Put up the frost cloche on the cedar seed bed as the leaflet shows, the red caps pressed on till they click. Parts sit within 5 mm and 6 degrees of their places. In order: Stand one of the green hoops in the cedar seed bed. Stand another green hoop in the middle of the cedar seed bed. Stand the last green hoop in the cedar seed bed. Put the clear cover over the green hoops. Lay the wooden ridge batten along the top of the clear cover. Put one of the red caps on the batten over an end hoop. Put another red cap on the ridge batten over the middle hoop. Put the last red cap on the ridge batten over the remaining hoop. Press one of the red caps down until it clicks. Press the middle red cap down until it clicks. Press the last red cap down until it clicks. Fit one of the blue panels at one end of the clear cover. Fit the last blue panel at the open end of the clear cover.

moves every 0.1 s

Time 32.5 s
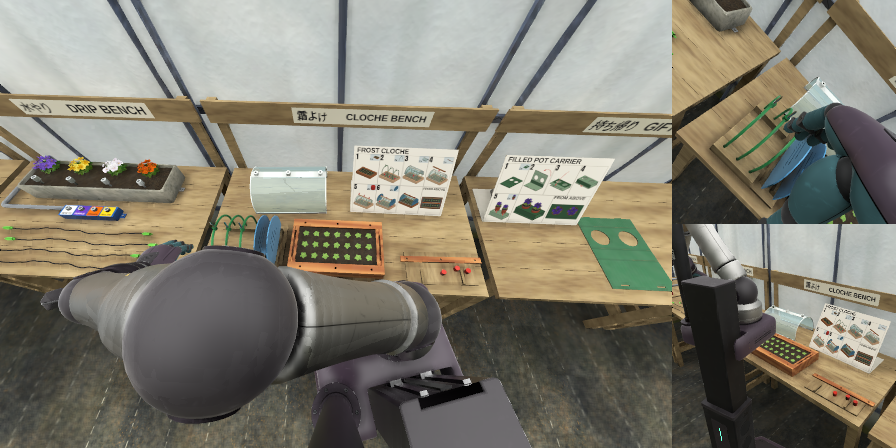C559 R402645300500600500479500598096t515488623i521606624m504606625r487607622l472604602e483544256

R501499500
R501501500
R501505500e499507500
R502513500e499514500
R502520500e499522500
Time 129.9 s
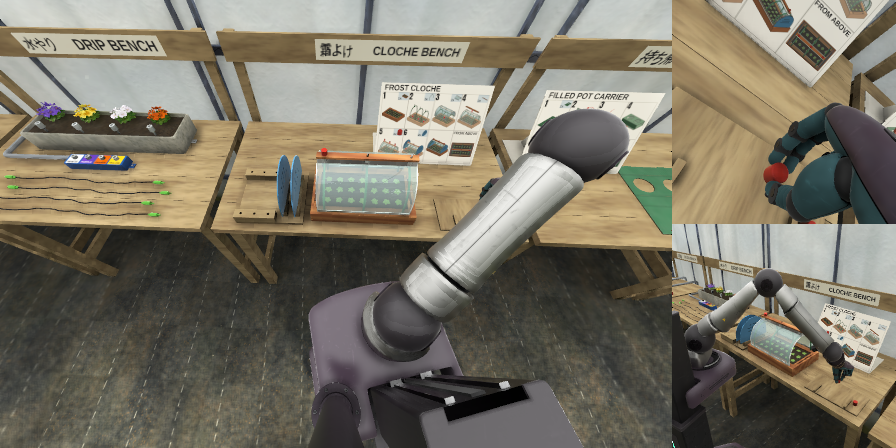C560 R630674376500600500505500600013t515532625i524561626m507560625r490542559l478541553e583561315

R443455505t502508498i499495499r500501499
R443455505t502509497r500501498l500501498
R443456505i499494498m499497499
R443456506r500501498
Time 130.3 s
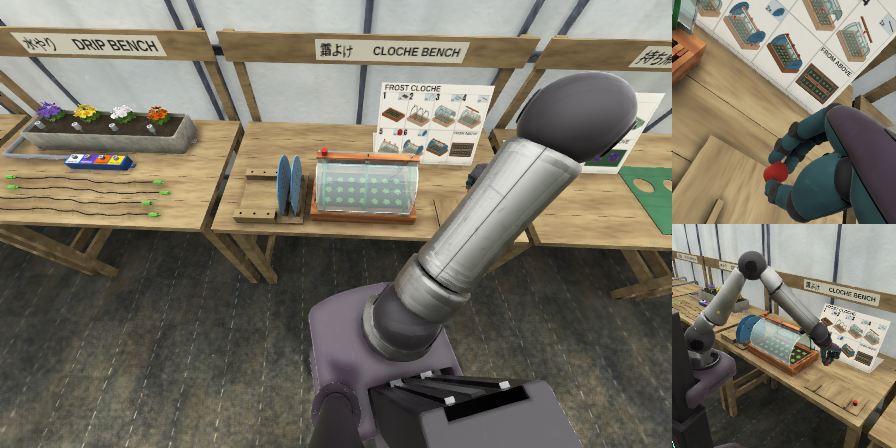C560 R612659378500600500505500600012t516533624i524561626m506560625r490543557l478542551e568547311

R442457506
R442458507
R441459507
R440461508
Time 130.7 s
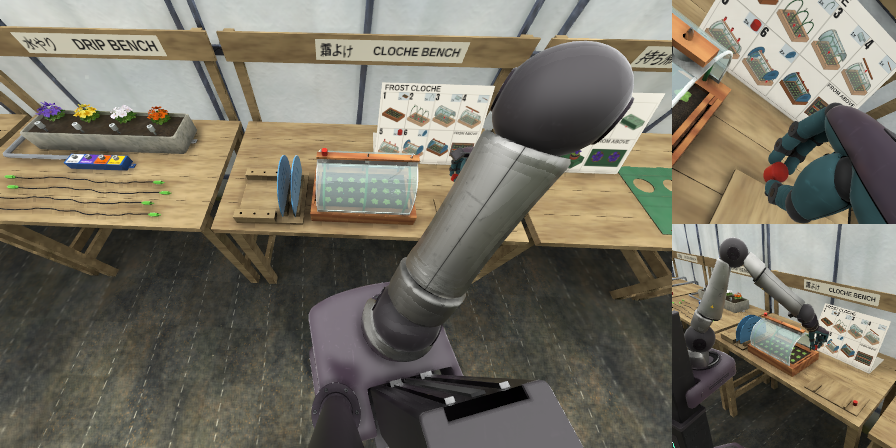C560 R593646381500600500505500600012t516533624i524561626m506560625r490543556l478542551e553537304

R439463509
R439465509
R438468510t500508498
R436471511
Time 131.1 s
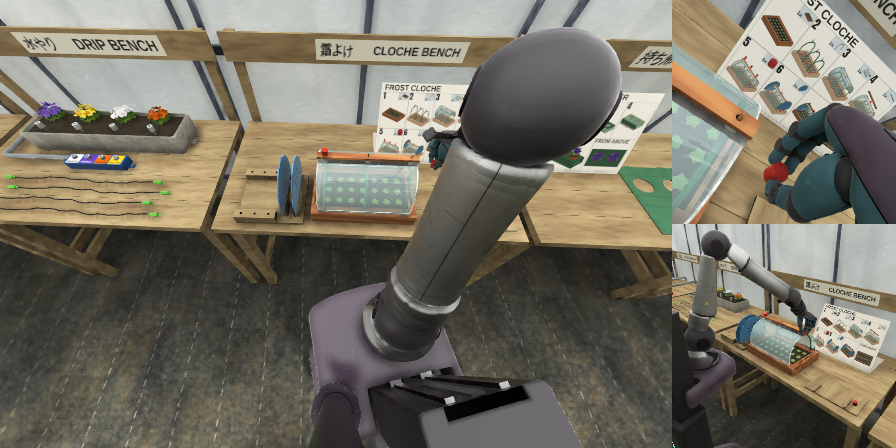C560 R573635384500600500505500600012t515533624i524561626m506560625r490543556l478542551e540532296

R434475513
R433480514
R433486515
R432492517
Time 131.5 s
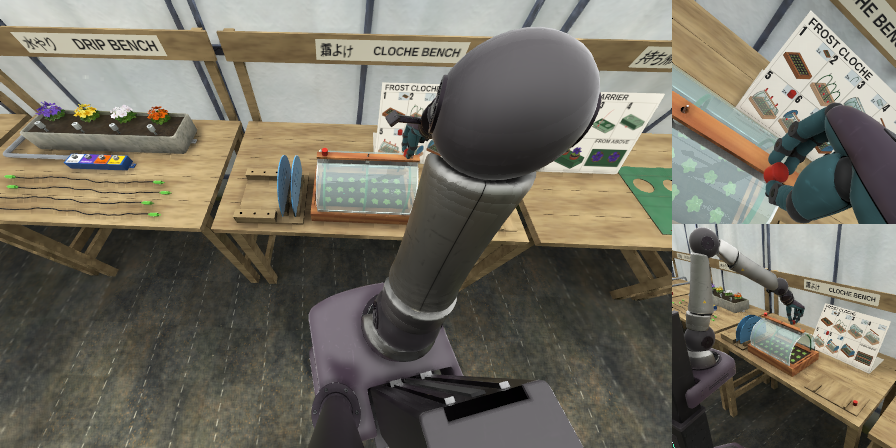C560 R552629389500600500505500600012t515533624i524560625m506560625r490543556l478542551e532530291

R434499517
R436506517
R446510515
R458511512
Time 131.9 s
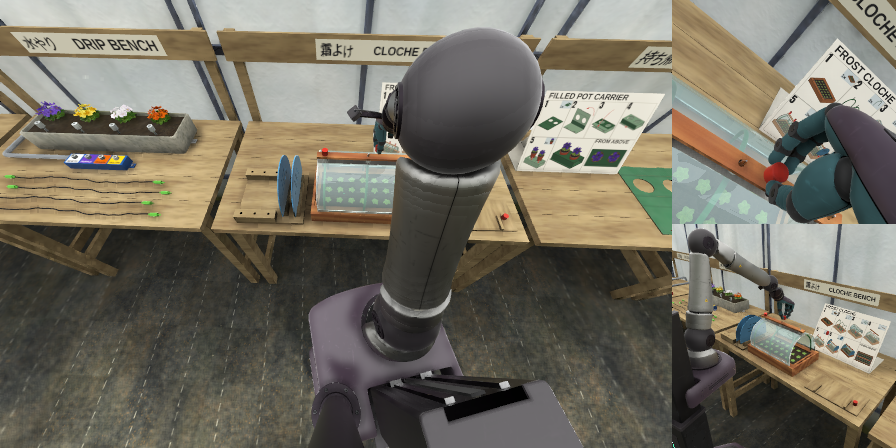C560 R532631395500600500505500600012t515533624i524560625m506560625r490543556l478542551e525531293

R474509507
R487505503
hold
hold
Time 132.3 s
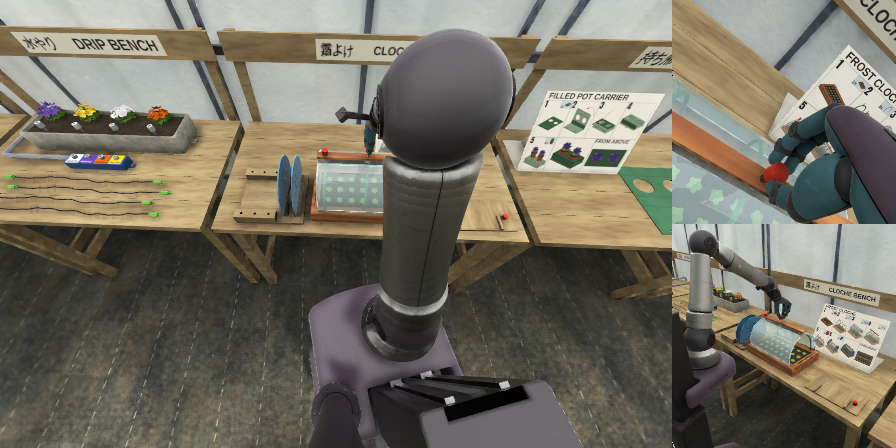C560 R527632396500600500505500600012t515533624i524560625m506560625r490543556l478542551e522532295

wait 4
R502500499
hold
hold
hold
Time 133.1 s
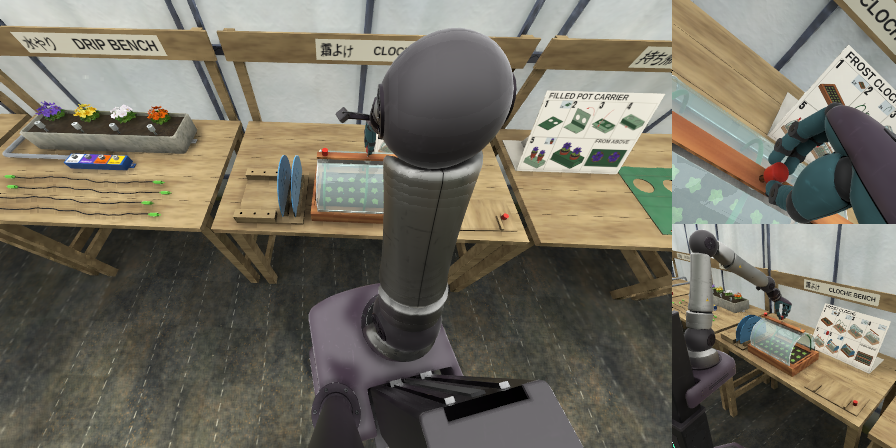C560 R527633396500600500505500600012t515533624i524560625m506560625r490543556l478542551e522532295

hold
R500501500
R500503500
R500505500
R500507500
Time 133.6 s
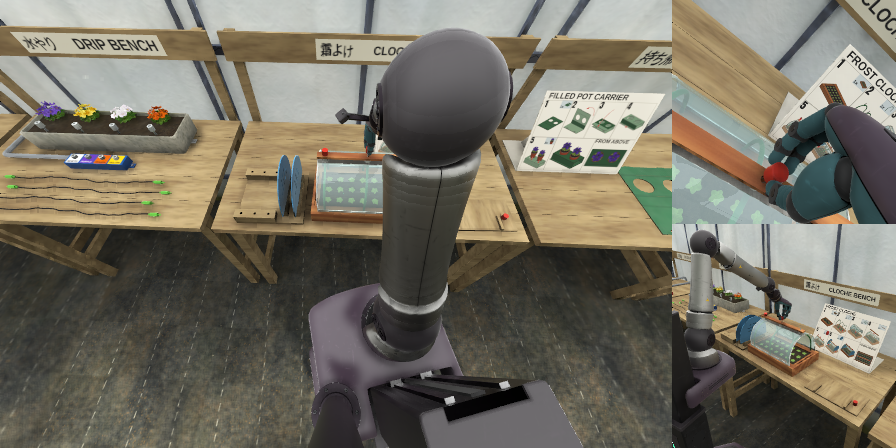C560 R527634397500600500505500600012t515533624i524560625m506560625r490543556l478542551e522532296

R500508499
R500508499
hold
hold
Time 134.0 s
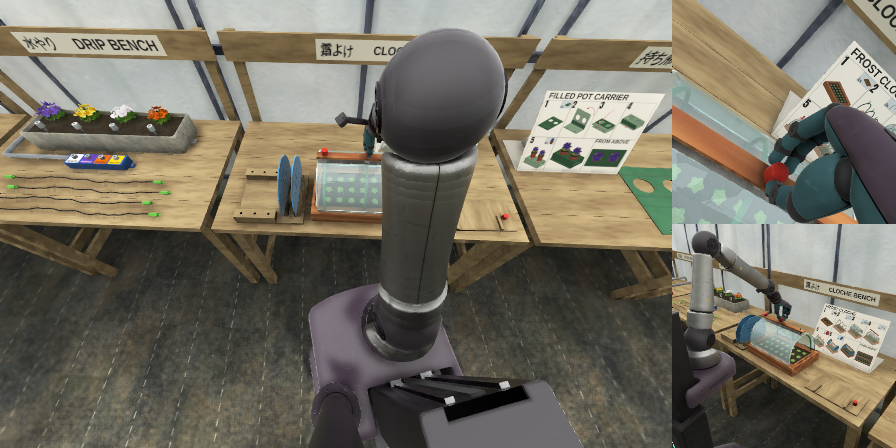C560 R526636397500600500505500600012t515533624i524560625m506560625r490543556l478542551e522532298

hold
Rt502508498i498494498m501498499
R501500499
hold
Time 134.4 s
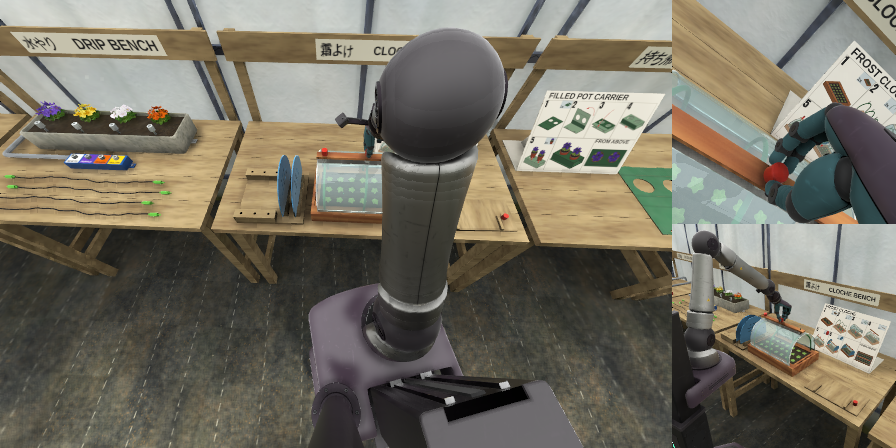C560 R526636397500600500505500600012t515532624i523561625m507560625r490543556l478542551e522532298

hold
R502502498
Rt501504499i500497499m500499500
Rt499500500i501500500m499500500
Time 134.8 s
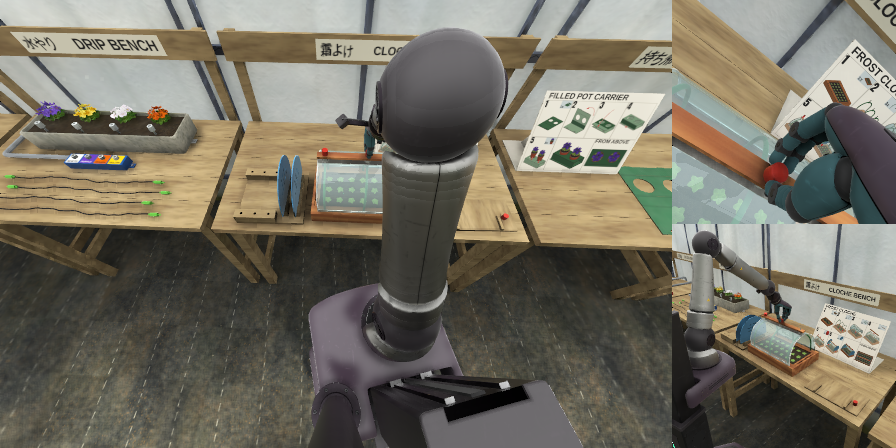C560 R527637396500600500505500600013t516532624i524561626m507560625r490543556l478542551e522533298

Rt500498500i500502500m500502500
R500500499t500496500i499504500m500504500
Rt500492500i500508500m501509500r500499502l500499501
Rt500494500i500507500m500508500r500500504l501498505
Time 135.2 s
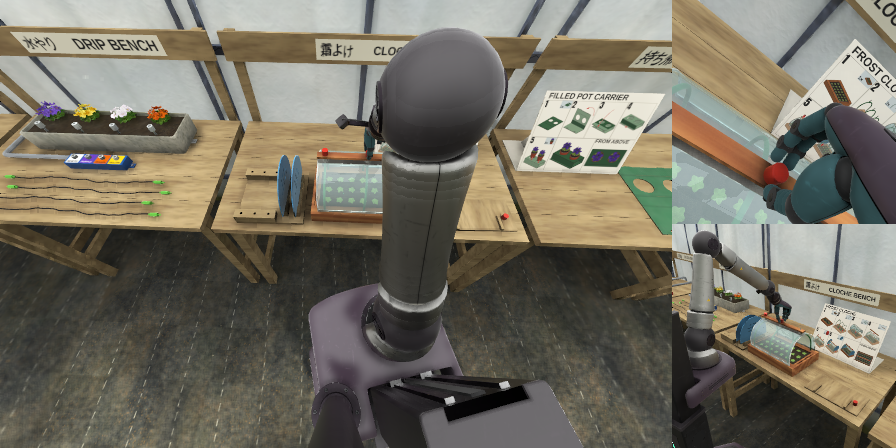C560 R527637396500600500505500600025t515526624i523567626m507566625r490543557l478541552e522533298

Rr500499505l500499503
Rr500499503l501499505
Rr500497504l501499504
Rr500498504
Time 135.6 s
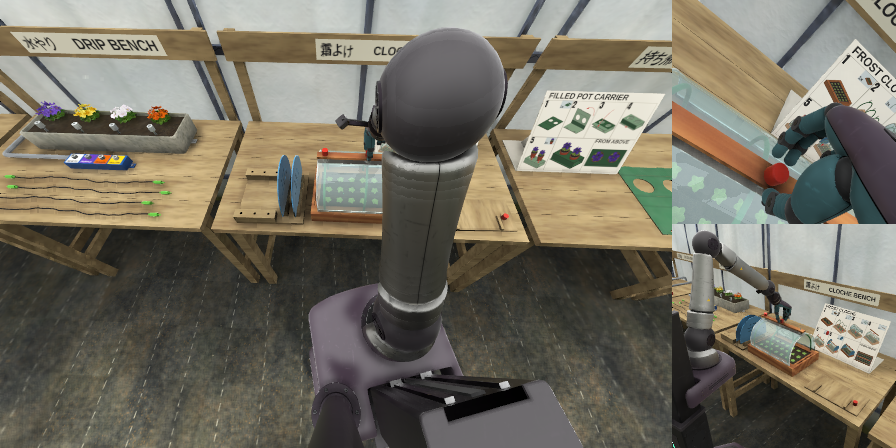C560 R527637396500600500505500600030t515524624i523570626m507570625r490540562l479539558e522533298

Rl500499502
Rr500500502l500500501
Rr500500502l500500501
hold
R501498499
R502490499
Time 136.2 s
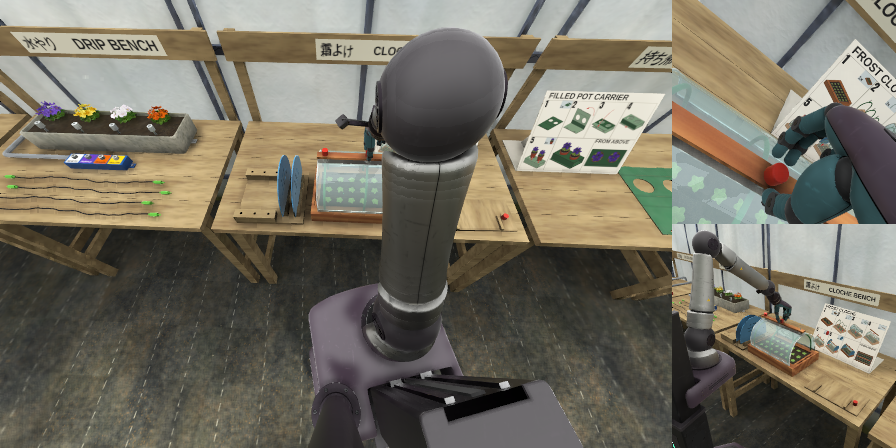C560 R527637396500600500505500600030t515524624i523570626m507570625r490540566l478539560e522533298

R506481498
R521473496
R538472492e514494484
R556478489e519495487
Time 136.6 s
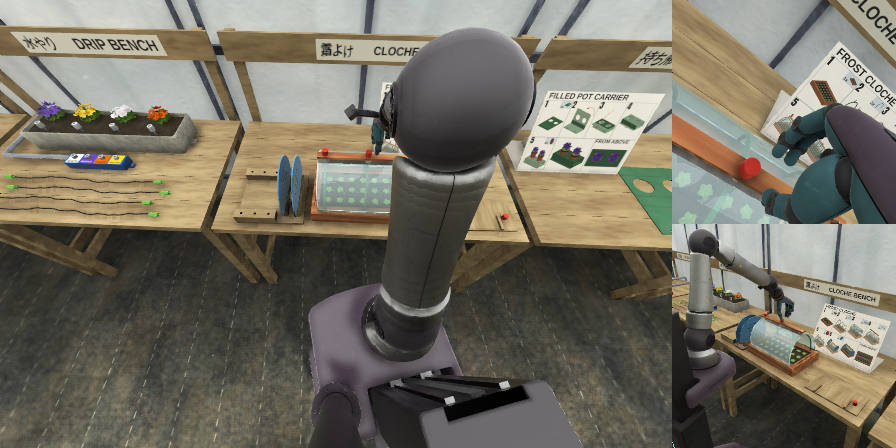C560 R534629395500600500505500600030t515524624i523570626m507570625r490540566l478539560e524531294

R566487487
R571497486
R573505486
R573512486
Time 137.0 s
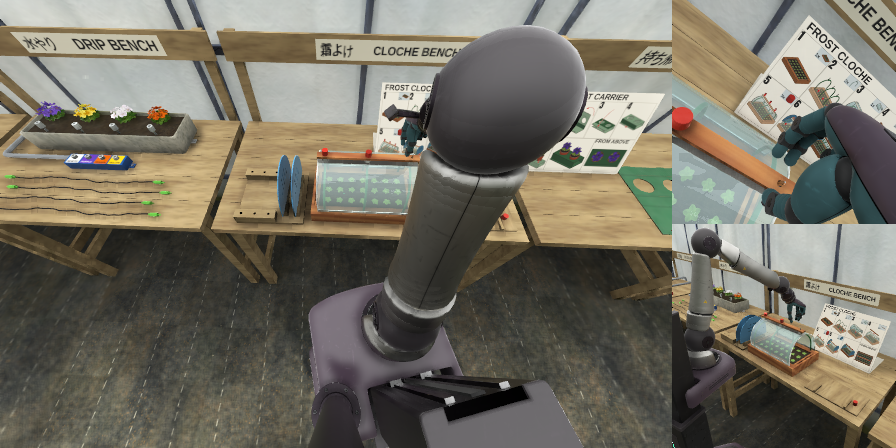C560 R556628391500600500505500600030t515524624i523570626m507570625r490540566l478539560e531530293

R573518486
R571522486
R570525486
R569528485
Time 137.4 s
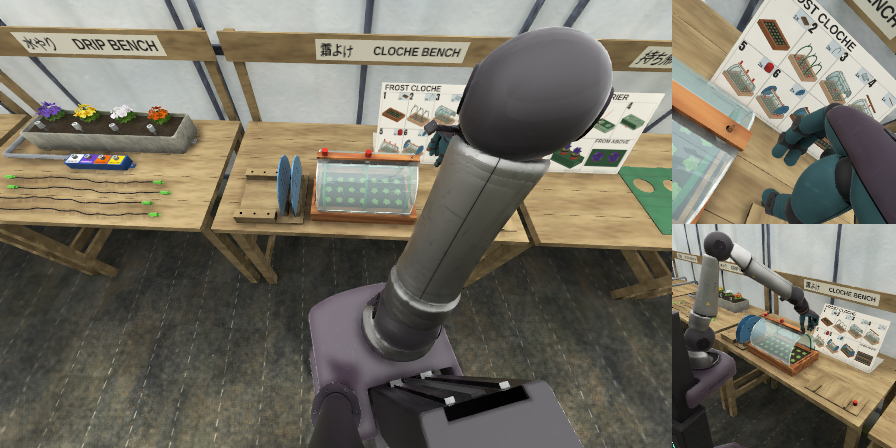C560 R579636387500600500505500600030t515524624i523570626m507570625r490540566l478539560e541532298

R569531486
R567533486
R566534486
R565535486e544525521
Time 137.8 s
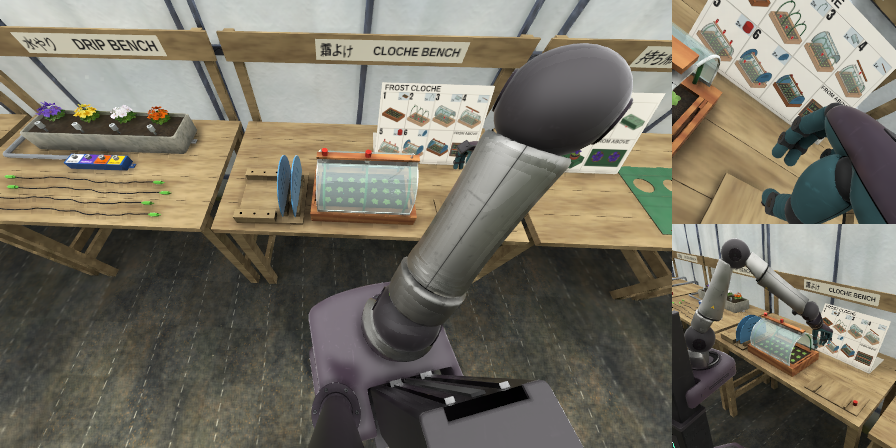C560 R601647383500600500505500600030t515524624i523570626m507570625r490540566l478539560e554538305

R565536486
R564537486
R564537486
R563537486
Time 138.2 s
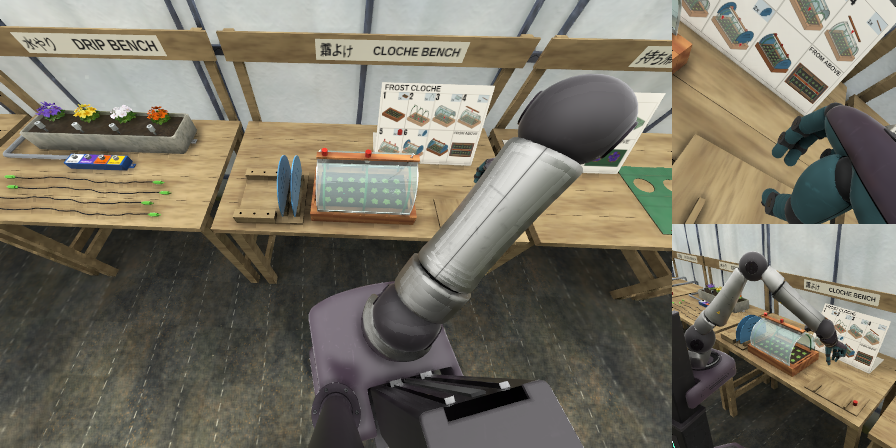C560 R622659379499600500505500600030t515524624i523570626m507570625r490540566l478539560e569548311

R563538487
R563539487
R562539487
R559538487
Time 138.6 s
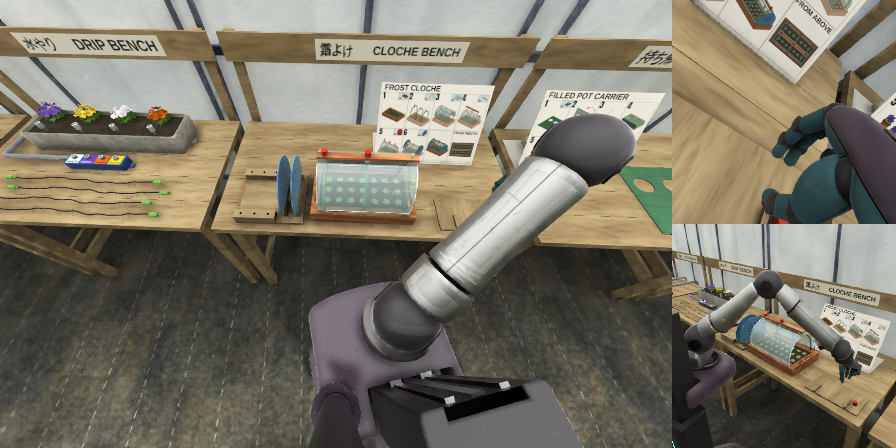C560 R643671375499600500504500600030t515524624i523570626m507570625r490540566l478539560e585561314

R555537487
R544531490
R531525492
R516515496
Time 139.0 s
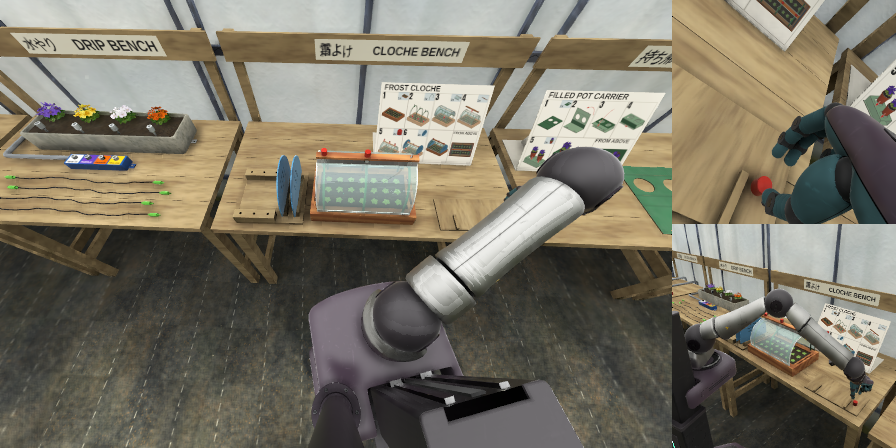C560 R657682372499600500505500600030t515524624i523570626m507570625r490540566l478539560e595576314

hold
R501501499
R500499499
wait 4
R498499499
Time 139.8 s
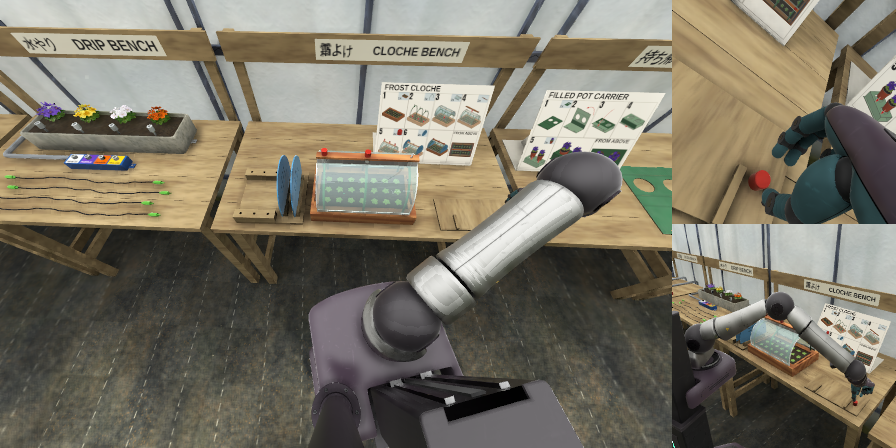C560 R658683372500600500505500600030t515524624i523570626m507570625r490540566l478539560e597578314

hold
hold
R498498500
hold
hold
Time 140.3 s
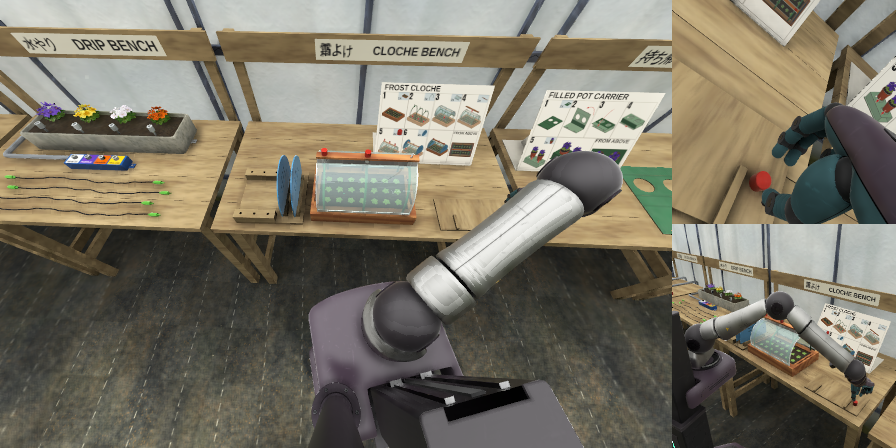C560 R658683372500600500505500600030t515524624i523570626m507570625r490540566l478539560e597578314

R499499499
R500505499
R500514499e503511504
R500521499t500503500i500498500m500499500
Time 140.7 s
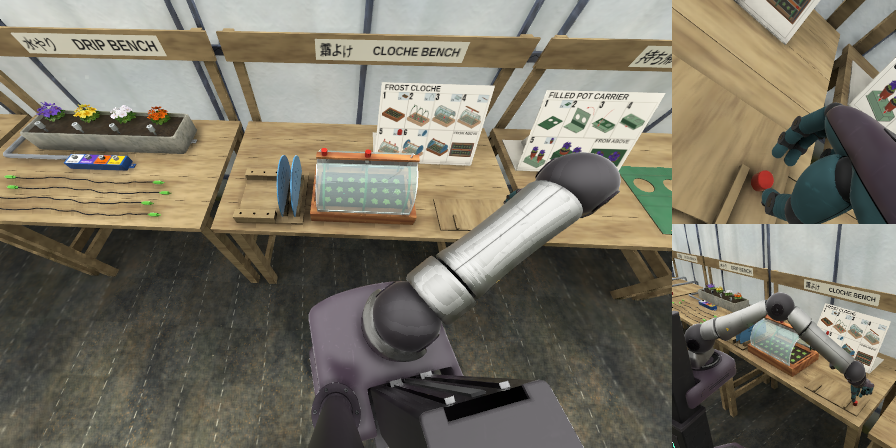C560 R658685372500600500505500600030t515524624i523570626m507570625r490540566l478539560e597578314

R499524499t500507499i500496499m500497500r500501498l501500498
R499519500t500502500i500498500m500499500r500501500l501500500
Rt500499500
R500505499r500500501l500500501
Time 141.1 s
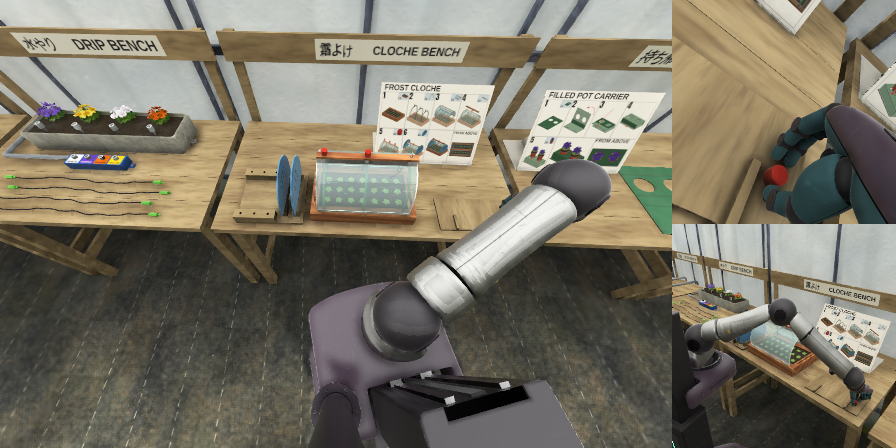C560 R658691372500600500505500600026t515527624i524567625m507568625r490541566l479539559e599583315

hold
Rt500504500i500495500m500496500
R499499499
Ri500494500m500496500
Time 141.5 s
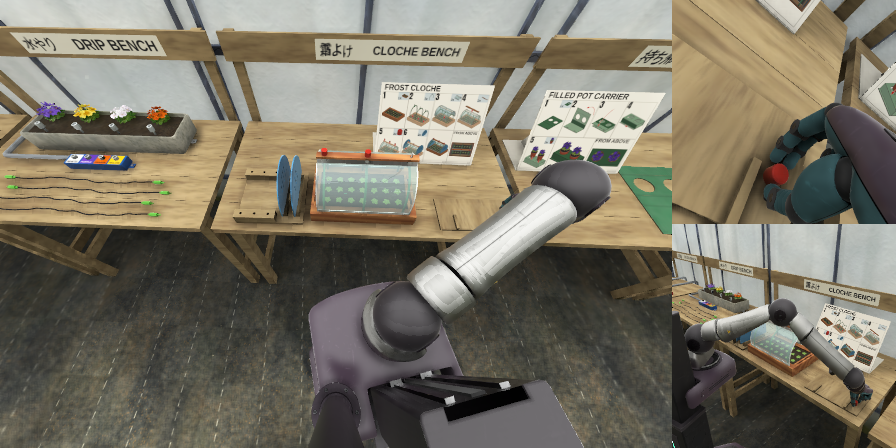C560 R658691372500600500505500600019t515529624i524563626m507565625r490541566l479539560e599583315

Rt500504500i500494500m500496500
Ri500494500m500496500
Rt500503500i500494499m500496500
Rt500499500i500499499m500496500
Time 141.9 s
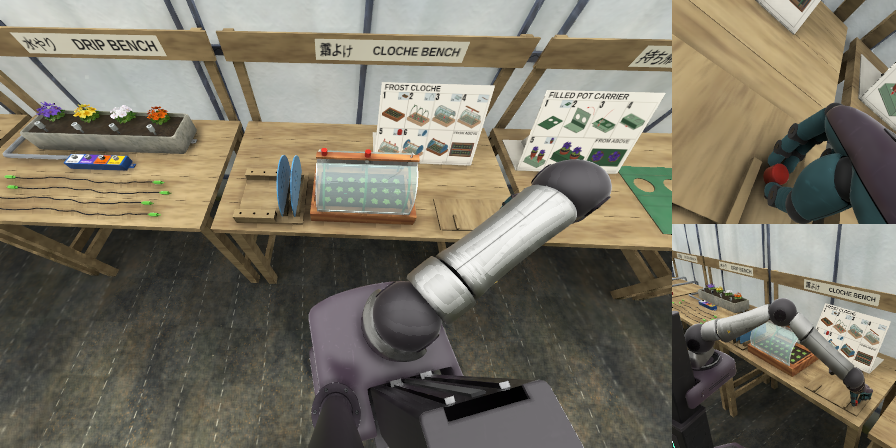C560 R658691372500600500505500600014t515530625i524559626m507561625r490541566l479539560e599583315

Rm500496500
Rm500495501
Rt500505499i499498500m499500500
Rt500510498i499496499m500500499r500500498l500500498
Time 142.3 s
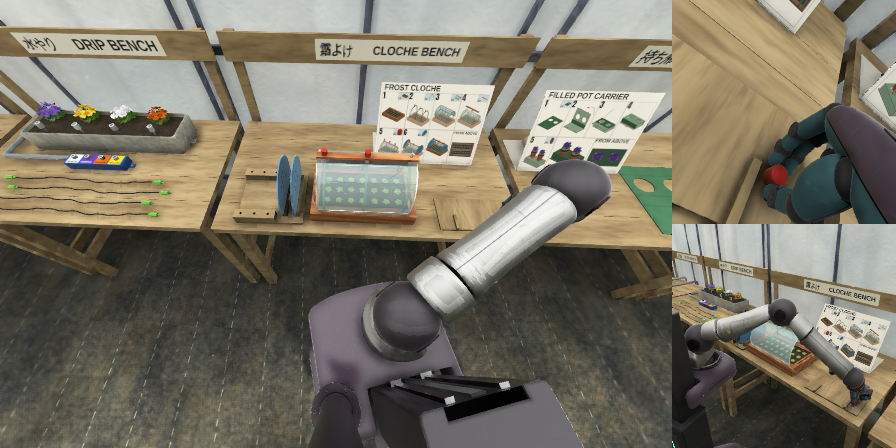C560 R658691372500600500505500600014t515530625i524559625m506558626r490541566l479539560e599583315

Rr500500497
Rt501505499m500499499l501500497
Rm500497499r500500497
Rt502505499i499495499r500500497l501500498
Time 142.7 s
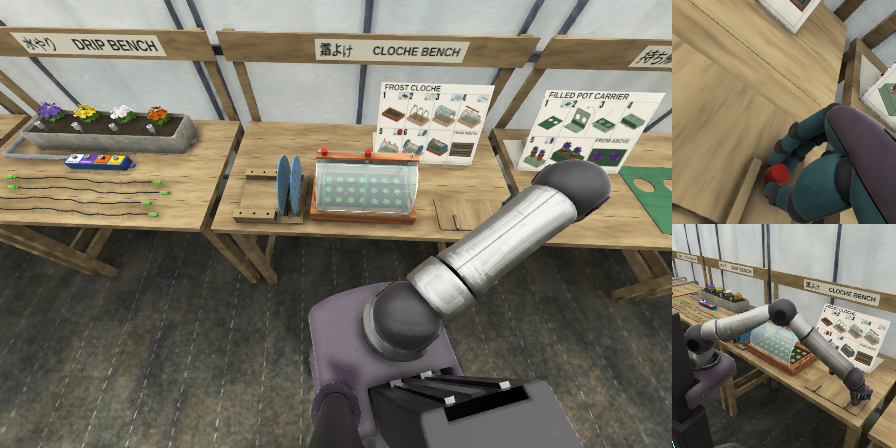C560 R658691372500600500505500600013t515531624i524559625m506559625r490540562l479539556e599583315

Rt501506499l500501498
Rr500501498
Rr500501498l500501498
R499498499
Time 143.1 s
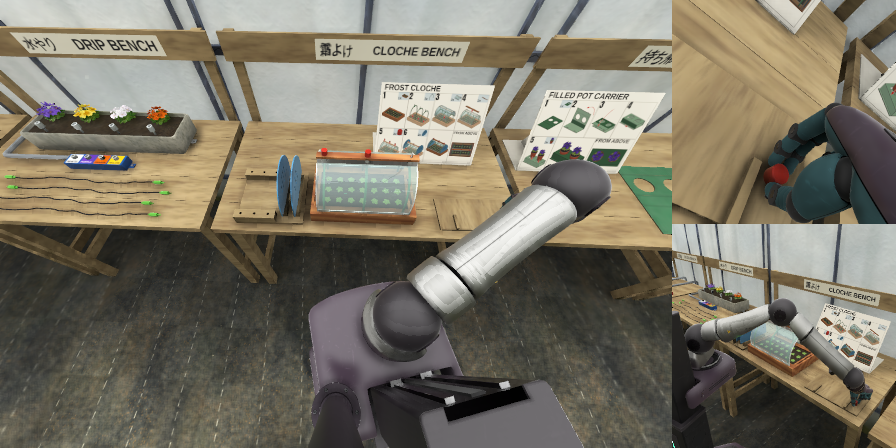C560 R658691372500600500505500600013t515531625i524559626m507559625r490541560l479540554e599583315

R499490499
R497480500
R488466502
R477456505
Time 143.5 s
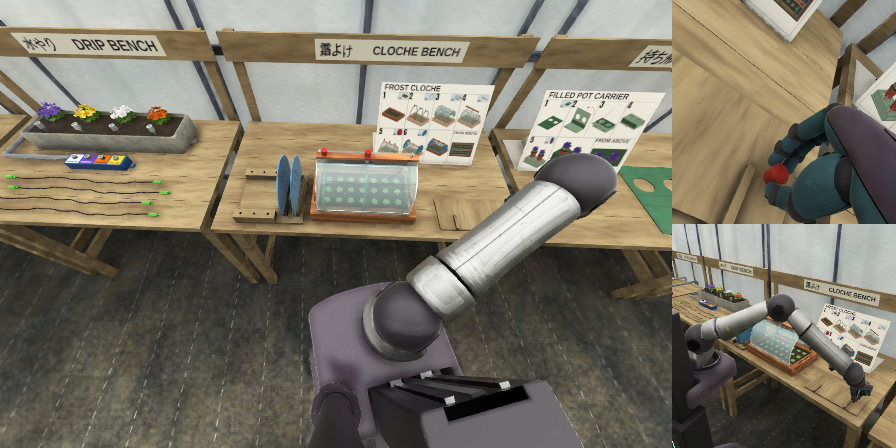C560 R656685372500600500505500600013t515531625i524559626m507559625r490541559l479540554e597579315

R463451508
R454450511
R447452513t501508498r499501499
R445454513i499495498m500497498r499501498l500501499e456455500
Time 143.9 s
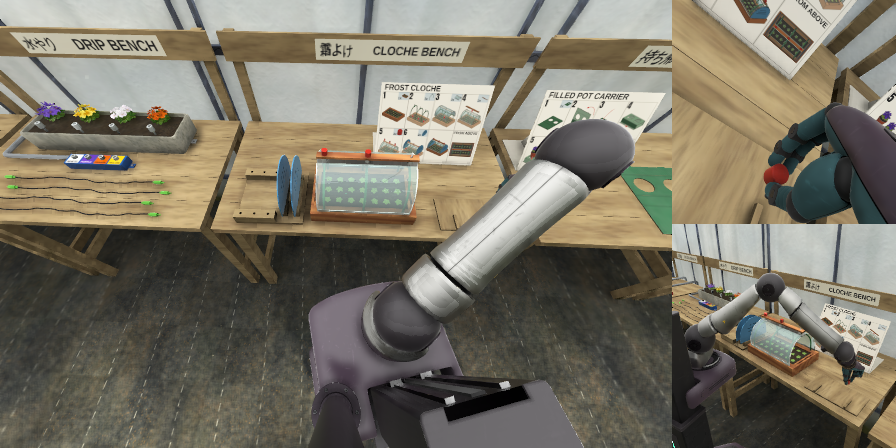C560 R642669376500600500505500600012t515531625i524559626m507559625r490542559l479540554e587564314

R444456513t501509497i499494498l500501498
R443457513r500501498
R442458513r500501498
R442459513l500500499
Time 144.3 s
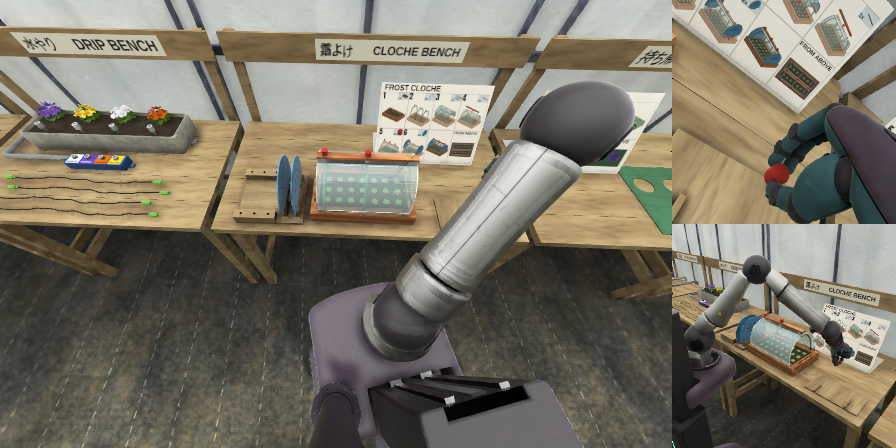C560 R623655381500600500505500600012t514532624i524558626m507559625r490543557l478541552e572550313

R441459514
R441460514
R440461514
R440463514
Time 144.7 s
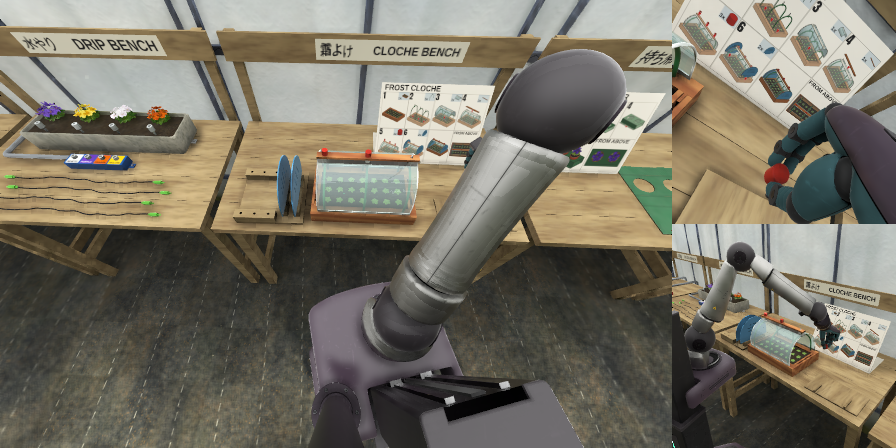C560 R604643386500600500505500600012t514532624i524558626m507559625r490543556l478541551e557541308

R438465514t502507498i499495498m499497499
R437467514t502506499
R435472514i499496499m500498500r500500501l501500501
R434478513
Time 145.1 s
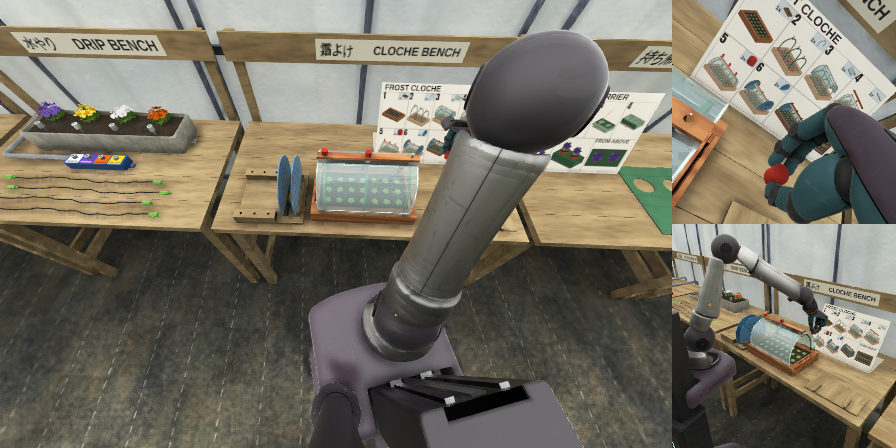C560 R584632391500600500505500600012t515531624i524559626m506559625r490543557l478541551e544535302

R435488512r500500502
R438496511
R450503508
R464507505
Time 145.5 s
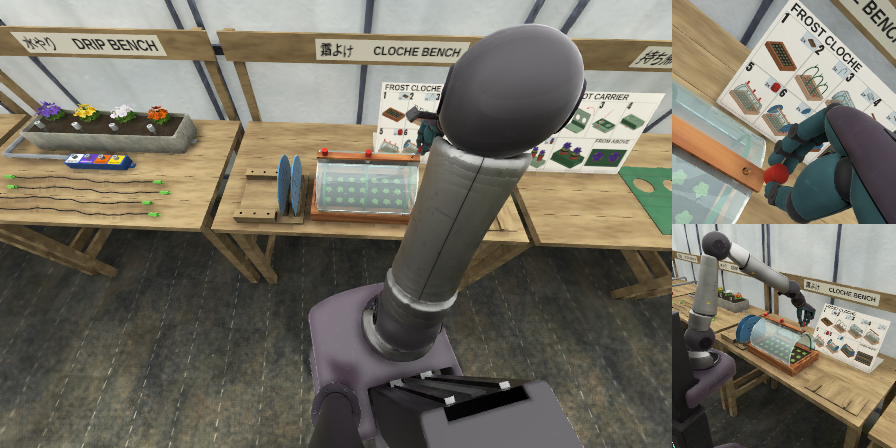C560 R565631394500600500505500600013t515531624i524559626m507559625r490543558l479541552e536532299

R480506502
hold
hold
hold
hold
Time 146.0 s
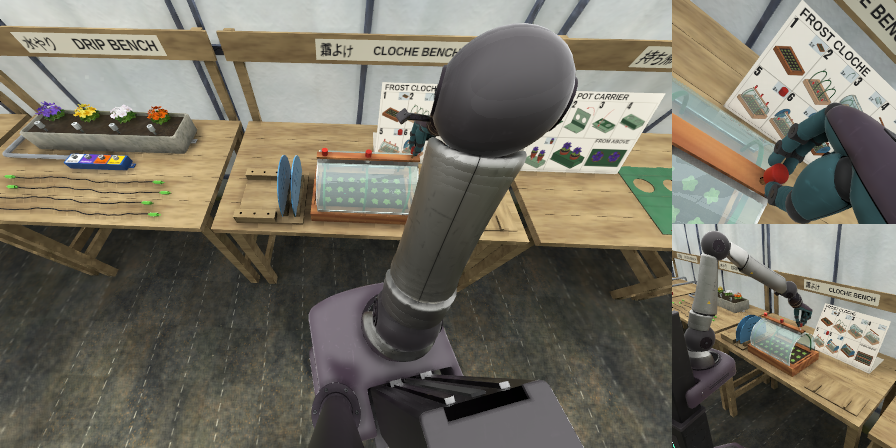C560 R561633395500600500505500600013t515531624i524559626m507559625r490543558l479541552e535532299

hold
hold
hold
R501500499t500506499i499495498r500499500l500499501
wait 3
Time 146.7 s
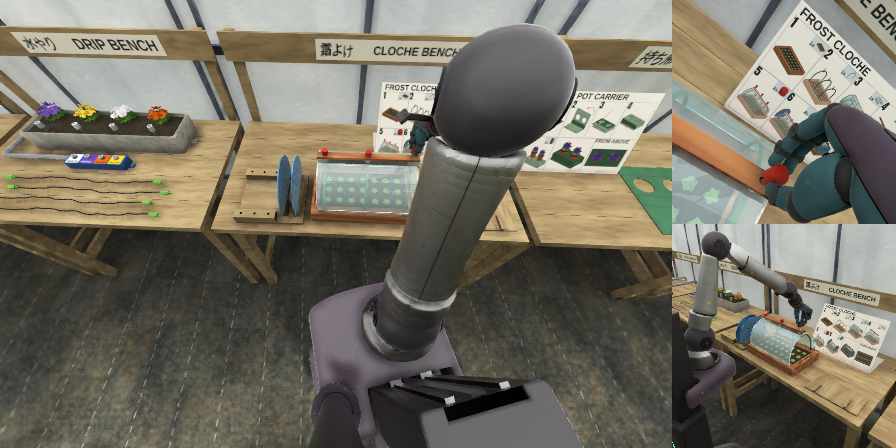C560 R561633395500600500505500600013t514531625i523558625m507559625r490542558l478540553e535532299

R500501499
R500503499
R500505499
R501507499
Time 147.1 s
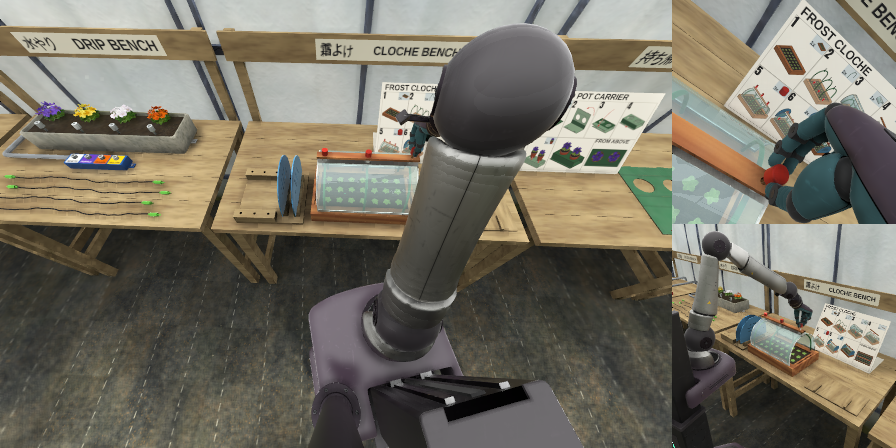C560 R561634395500600500505500600013t514531625i523558625m507559625r490542558l478540553e535533300

R501508499
R501508499
hold
R500502499
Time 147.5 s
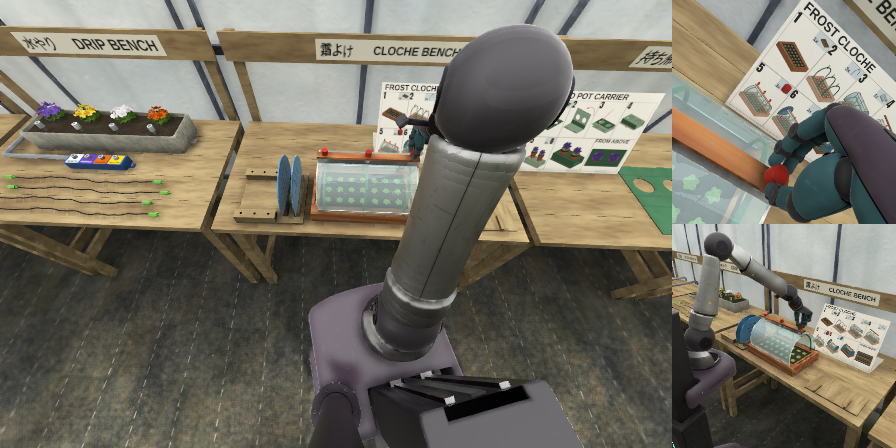C560 R562636395500600500505500600013t514531625i523558625m507559625r490542558l478540553e536533301

hold
hold
hold
R500501499
R499503499t502505499i500497499
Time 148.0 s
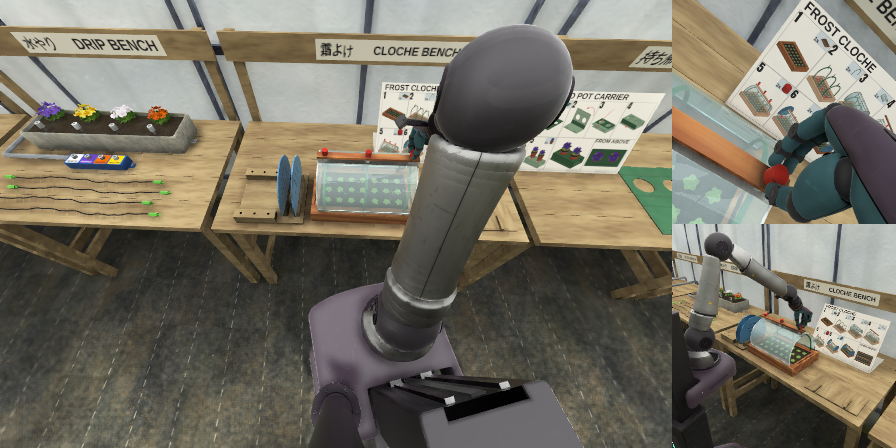C560 R561637395500600500505500600013t514531625i523558625m507559625r490542558l478540553e536533301

Rt501502500i500499500m500499500
Rt500499500i500501500m500501500
Rt499497500i500503500m500504500
Rt500495500i500505500m500506500
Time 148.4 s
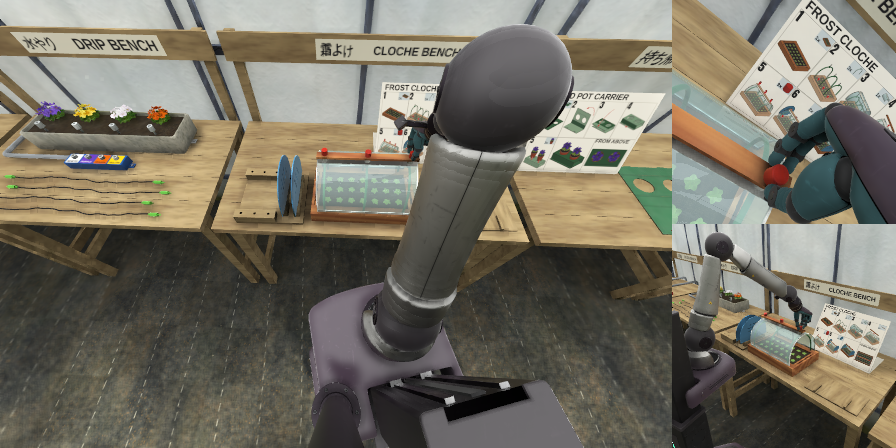C560 R561637395500600500505500600017t514529625i524560625m507561625r490542558l478540553e536533302

Rt500492499i500511500m500511500r500499503l500499502
Rt501496499i500508500m500508500r500499505l500499504
Rm500504500r500500504
Rr500501503l500500503
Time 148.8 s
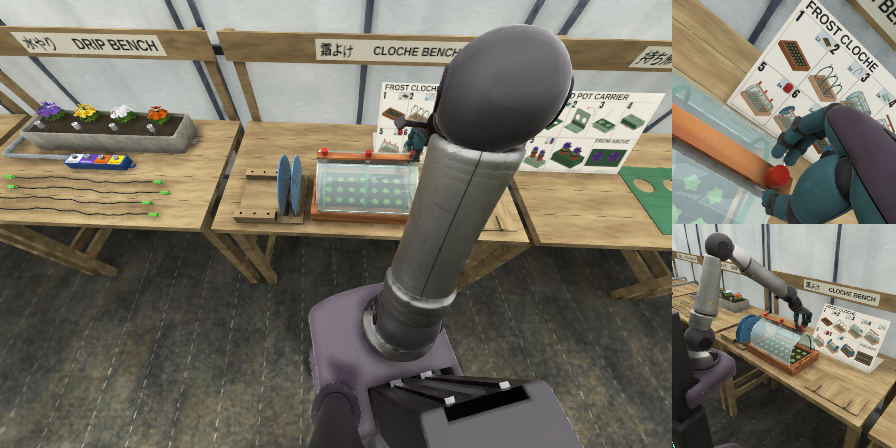C560 R561637395500600500505500600030t515524624i524569625m507570625r490541563l478539557e536533302

Rr500500502l501500502
Rr500500502
Rl501500502
Rr500499501
Rr500499501
Rr500499501
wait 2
R501491499500499500500
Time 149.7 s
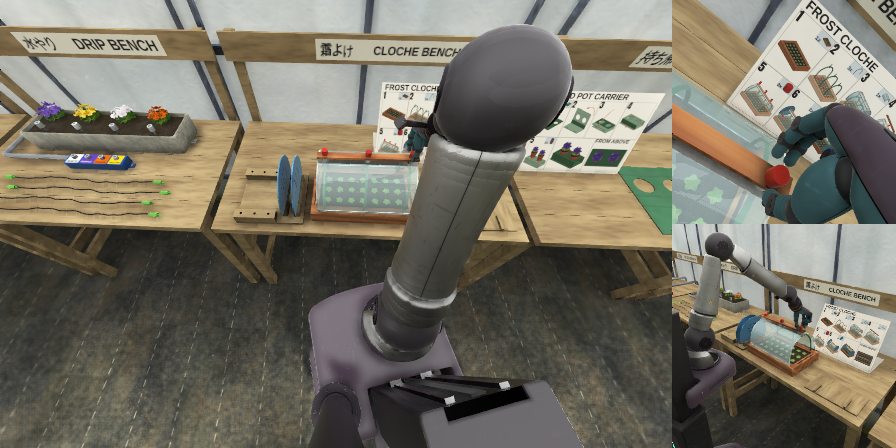C560 R561637395500600500505500600030t515524624i524569625m507569625r490540566l479539560e536533302

R501484499501497500500
R501482499502491501500
R501487498503484502500e512499496
R502493498504479502500
